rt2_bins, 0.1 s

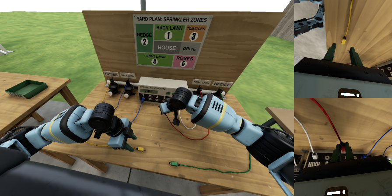R 557 -28 74, 35 21 -91, -47 88 3, 15. L 342 112 81, 1 -40 -92, 100 3 -1, 44. Base. Camera 172 14 543, 71 12 -69, 17 -99 0

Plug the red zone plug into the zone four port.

0 135 129 127 128 128 115 255 128 128 127 128 128 128 154 128 128 128
